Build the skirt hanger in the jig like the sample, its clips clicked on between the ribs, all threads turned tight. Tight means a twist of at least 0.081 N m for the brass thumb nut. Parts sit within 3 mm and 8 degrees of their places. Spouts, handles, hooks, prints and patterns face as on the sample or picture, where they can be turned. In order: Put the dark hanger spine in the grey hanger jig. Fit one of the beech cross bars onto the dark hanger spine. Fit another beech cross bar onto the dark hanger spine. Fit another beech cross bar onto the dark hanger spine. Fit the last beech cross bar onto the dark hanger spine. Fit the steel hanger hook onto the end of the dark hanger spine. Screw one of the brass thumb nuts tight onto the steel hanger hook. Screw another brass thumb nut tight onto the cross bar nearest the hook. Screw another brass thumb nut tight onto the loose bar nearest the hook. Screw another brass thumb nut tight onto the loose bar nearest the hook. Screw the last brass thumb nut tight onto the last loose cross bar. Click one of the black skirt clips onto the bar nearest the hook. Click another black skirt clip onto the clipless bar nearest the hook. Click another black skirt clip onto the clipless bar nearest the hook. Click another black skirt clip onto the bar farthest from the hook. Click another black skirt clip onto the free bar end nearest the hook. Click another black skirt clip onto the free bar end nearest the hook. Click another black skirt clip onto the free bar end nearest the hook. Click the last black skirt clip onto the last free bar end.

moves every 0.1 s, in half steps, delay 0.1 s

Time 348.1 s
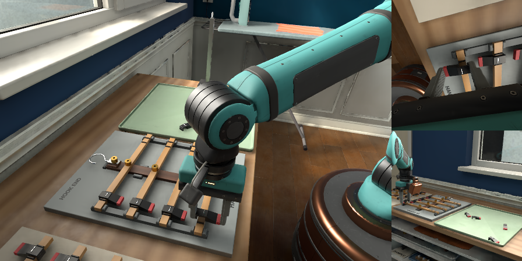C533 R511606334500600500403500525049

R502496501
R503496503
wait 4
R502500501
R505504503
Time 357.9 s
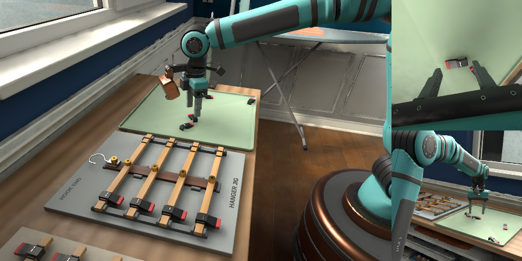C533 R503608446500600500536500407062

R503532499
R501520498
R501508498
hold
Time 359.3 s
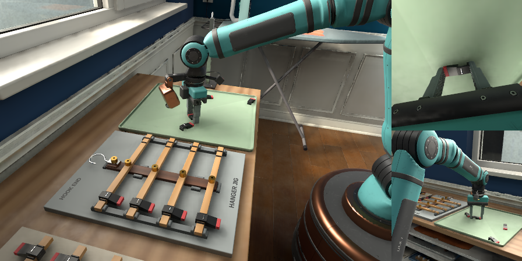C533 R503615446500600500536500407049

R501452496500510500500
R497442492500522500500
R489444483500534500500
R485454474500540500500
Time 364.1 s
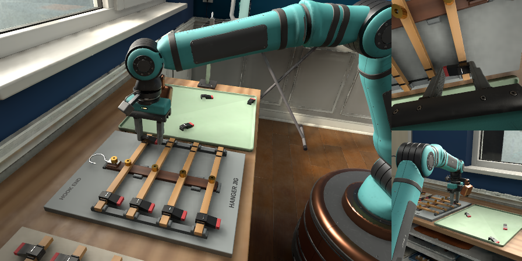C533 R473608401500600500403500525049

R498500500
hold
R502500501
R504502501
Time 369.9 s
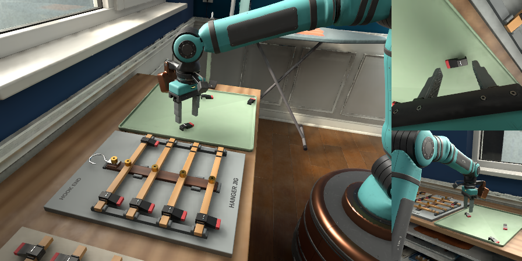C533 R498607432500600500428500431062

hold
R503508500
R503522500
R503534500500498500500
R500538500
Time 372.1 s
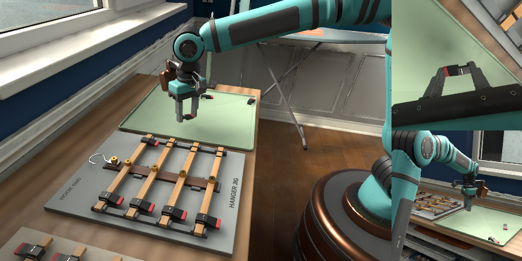C533 R498605430500600500421500439049

R488472446500544500500
R487482444498544499500
R487488445500544500500
R488492443500542500500
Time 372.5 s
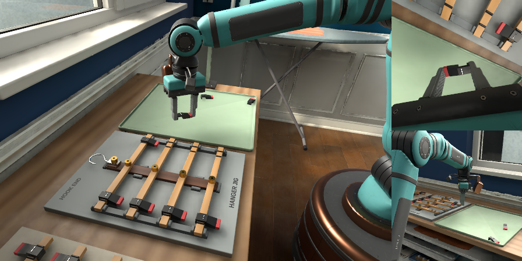C533 R495599420500600500407500462049

R489494444500542500500
R490498444498542500500
R488502443498544500500
R487506442498542500500
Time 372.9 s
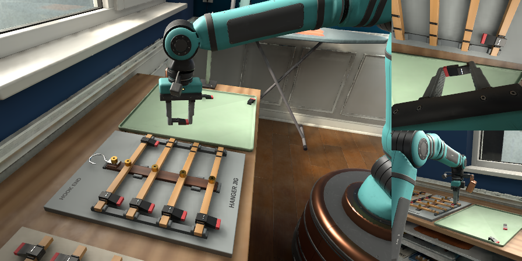C533 R493599410500600500401500488049

R487512441500540500500
R489522450500536500500
R493528460500530500500
R497526476500522500500
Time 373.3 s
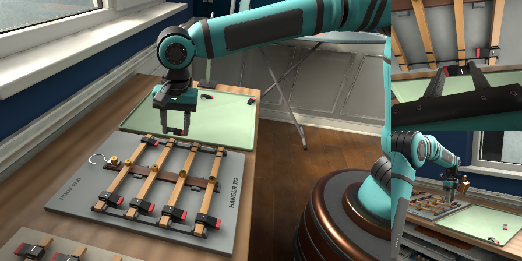C533 R490602398500600500401500516049

R498520490498514500500
R500512498
hold
hold
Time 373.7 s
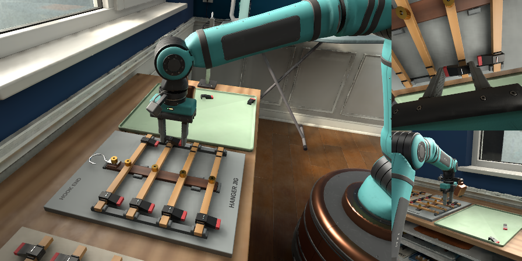C533 R490606396500600499403500525049

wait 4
R503496503
hold
hold
hold
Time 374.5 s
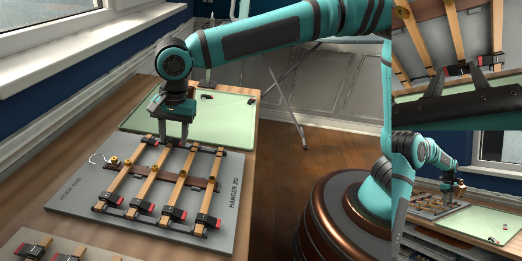C533 R490606396500600499403500525049

hold
R502502501
R504506501
R504508501
R504506501
R502504501
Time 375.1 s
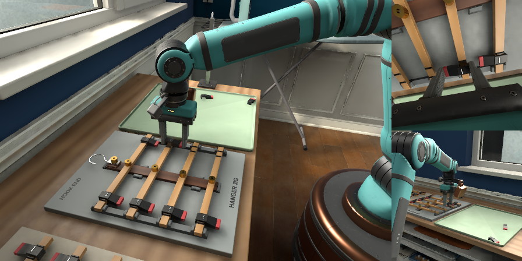C533 R490607396500600499403500525049

R500502502
R499500502
R499498502
R499498502
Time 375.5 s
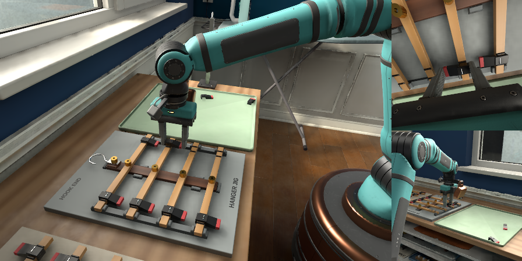C533 R490608397500600499403500525049

R499498502
R500500502
R504502501
R504506501
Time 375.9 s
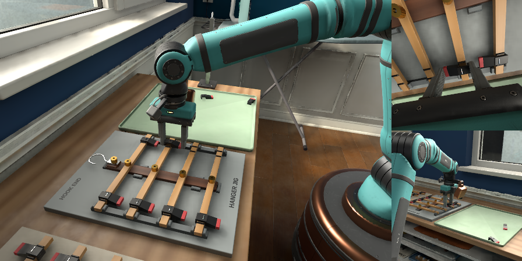C533 R489608397500600499403500524049

R504506501
R502506501
R502502501502500500500
hold
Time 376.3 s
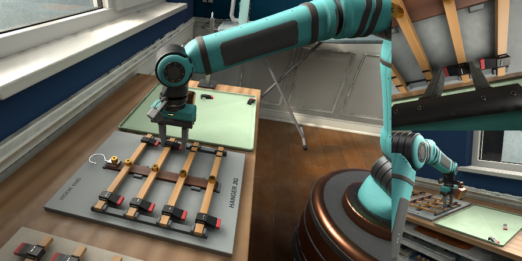C533 R490610397500600499403500525049

hold
R502508500
R502518500
R502526500
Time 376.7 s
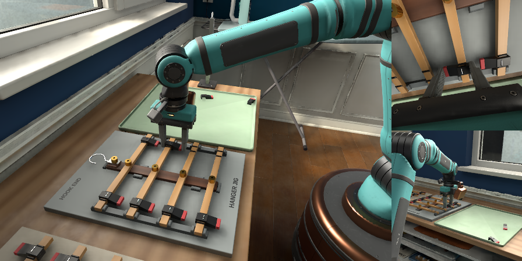C533 R490610397500600500403500525049

R502534501
R502538501
R502544501
hold
R502542500
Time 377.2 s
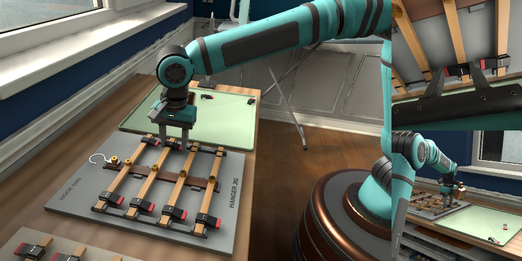C533 R490610397499600500403499525049

R502526500
R502510500
R502500501
R502492501
R502490501
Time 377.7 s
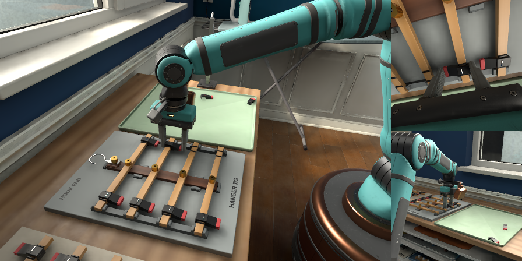C533 R490610397500600500403500524049

hold
hold
hold
hold
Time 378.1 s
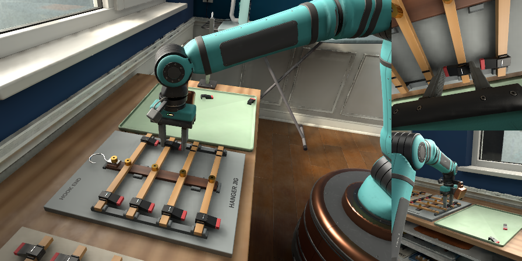C533 R490609397500600500403500525049

R502500501
R502504501498500500510
R502504501498500500509
hold
hold
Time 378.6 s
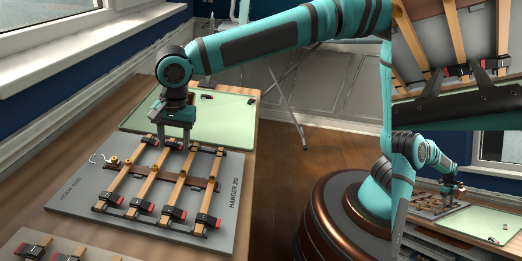C533 R490610397500600500403500525058

R502494501
R502484501
R502470501
R504454507500490500500
R506446517500480500500
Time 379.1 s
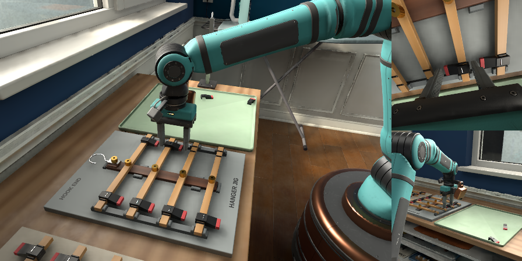C533 R490608397500600500403500525058

R512452532500468500500
R515466546500462502504
R518480552500456502500
R518488553500456500500
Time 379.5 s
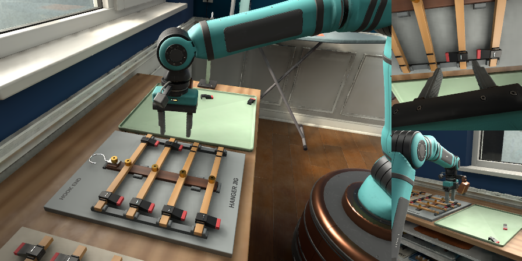C533 R491601401500600500400500508062

R516494550500456500500
R515496549500456500500
R516496545500454500500
R516496544500456500500
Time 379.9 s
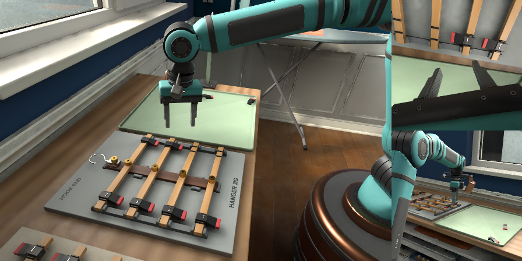C533 R494599410500600500402500480062

R515498544500456500500
R514498543502456501500
R515498541502456501500
R513498541500456500500
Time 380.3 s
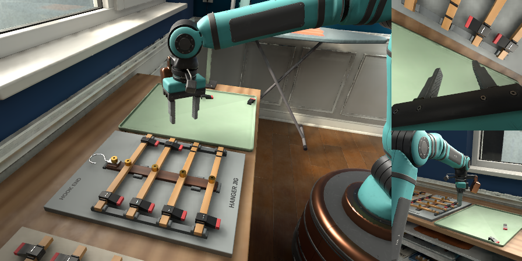C533 R497599419500600500413500451062

R514498539500456500500
R514498539500456500500
R515496538500456500500
R514496538499456501500
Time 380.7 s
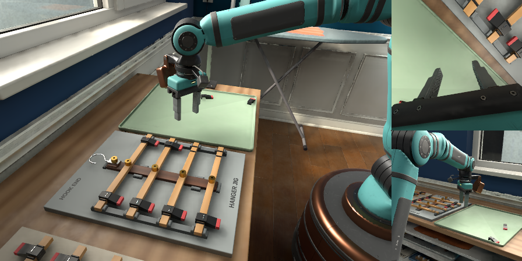C533 R498600425500600500428500431062

R512496537500456500500
R511496537501456502500
R512498535501456502500
R513498534500454500500
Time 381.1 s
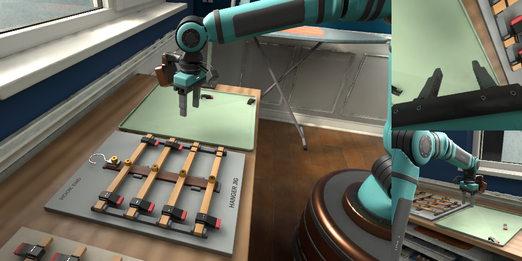C533 R500599432500600500449500414062

R513498536500456500500
R513498538500456500500
R512498536500456500500
R513496534500456500500
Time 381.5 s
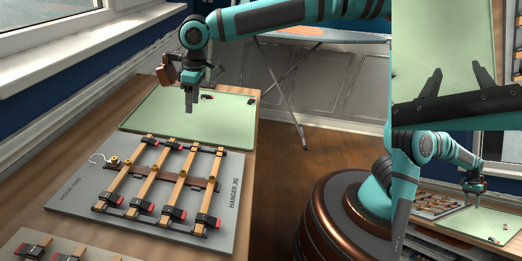C533 R502599438500600500475500403062

R512496534500456500500
R514496537500456500500
R513498536500456500500
R513498534500456500500
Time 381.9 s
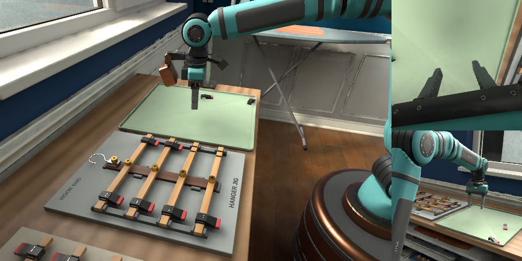C533 R504599445500600500503500400062

R512498535500456500500
R512498537500456500500
R512498536500456500500
R514498536500456500500
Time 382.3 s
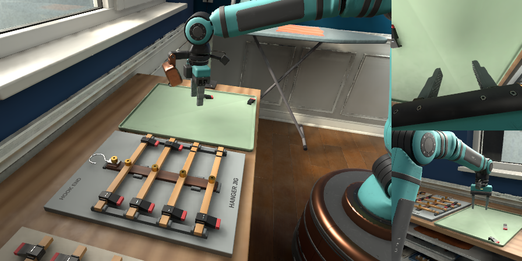C533 R506599451500600500531500405062

R514496536500456500500
R514496536502454501500
R511498536502454501500
R513498538500456500500
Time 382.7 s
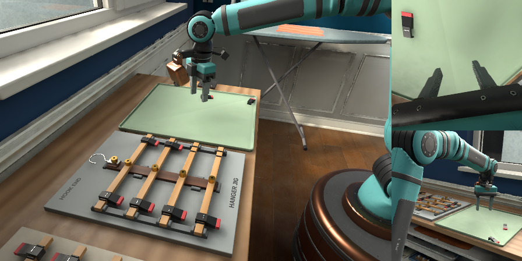C533 R508599458500600500556500417062

R513498538500456500500
R515498538500456500500
R515496539500456500500
R513496541500456500500
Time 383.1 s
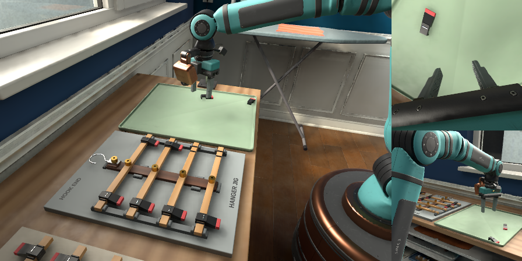C533 R510599465500600500577500436062

R512498541500456500500
R514500541500456500500
R515500542500456500500
R515500544500456500500
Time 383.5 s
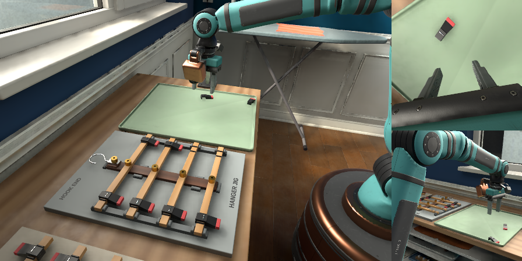C533 R513600472500600500591500460062

R516502545500456500500
R515506548500456500500
R516512548502456500500
R516516546502458502500
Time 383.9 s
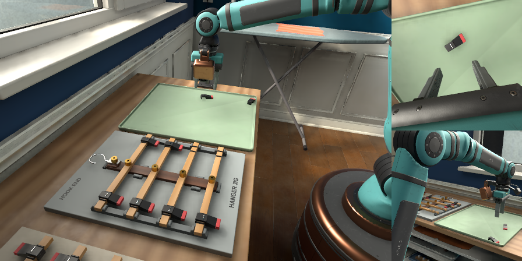C533 R515600480500600499599500487062

R514520537502464500500
R512522528500470500500
R507522516500478500500
R503516506500486500500
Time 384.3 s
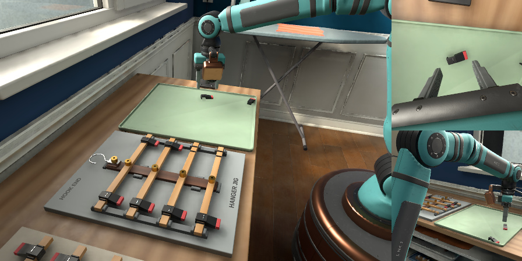C533 R518604488500600500599500510062

R502506500
hold
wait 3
R501498496
hold
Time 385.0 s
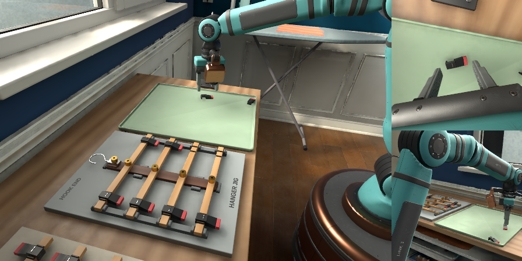C533 R518607489500600500599500516062

hold
hold
R502508498
R502522498
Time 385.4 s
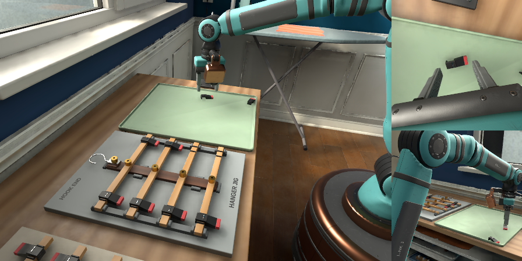C533 R518607489500600500599500516062

R500534498
R500538498
R500532498
R502522498
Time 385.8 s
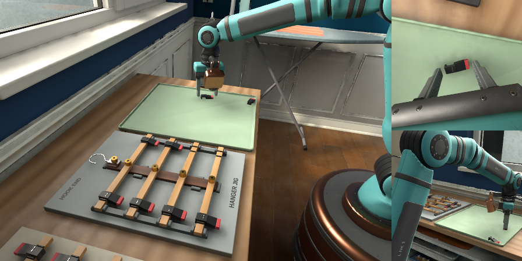C533 R518613489500600500599500516062

hold
hold
hold
R500498498500500500460
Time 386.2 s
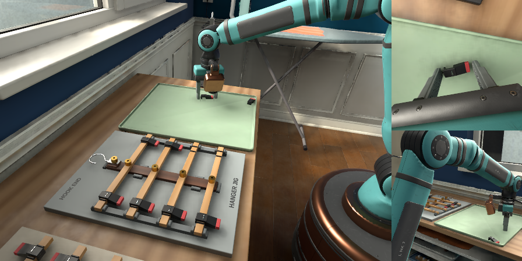C533 R518615489500600500599500516062

R500498498500500500460
R502498498500500500460
R502498498500500500490
R502496498500500500490
R500486498500500500490
R501470496
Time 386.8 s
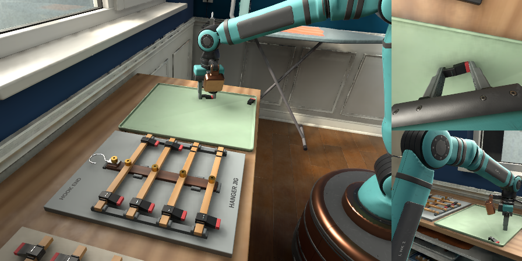C533 R518615488500600500599500516049

R500442486500502500500
R499424471500504500500
R496424439502508500500
R492440410500510500500
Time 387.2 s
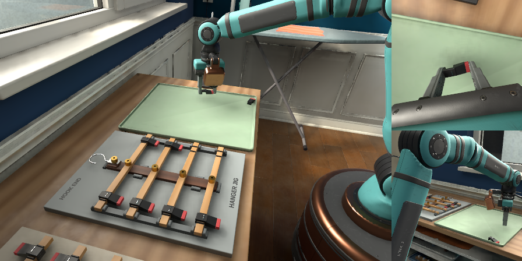C533 R517607487500600500599500515049

R490458387500512500500
R487476379500514500500
R487486376500516502500
R488492375500516502500
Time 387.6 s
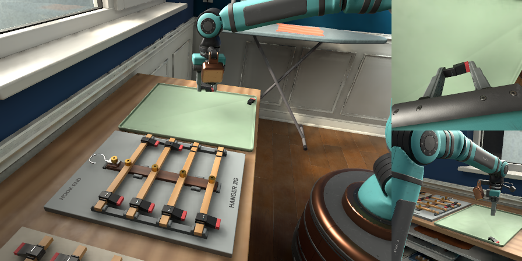C533 R515599469500600500600499508049

R489496375498516500500
R488498376498516500500
R488500376498516500500
R489498374498516500500
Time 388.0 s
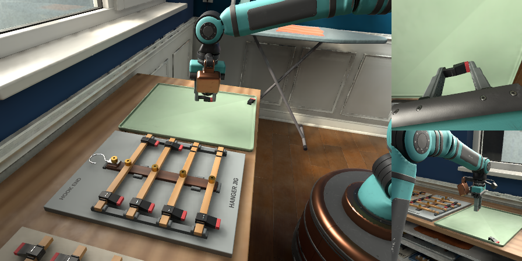C533 R513598447500600500600500498049

R488498374498516500500
R487498375500516500500
R488498377500514500500
R489498376498514500500
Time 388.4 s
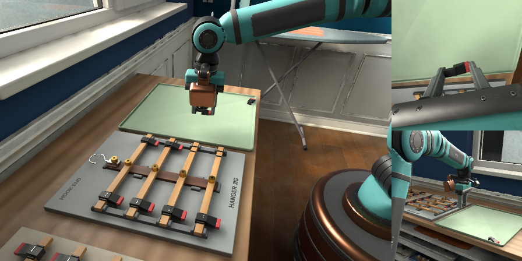C533 R510598421500600501599500486049

R488504380498514502500
R489510386498512502500
R492522404498510500500
R494528426498508500500
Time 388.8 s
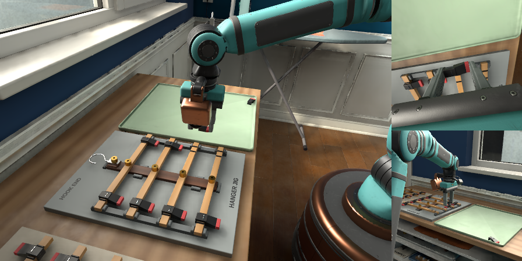C533 R508599402500600501598500479049

R496530456
R499526478
hold
R502504500
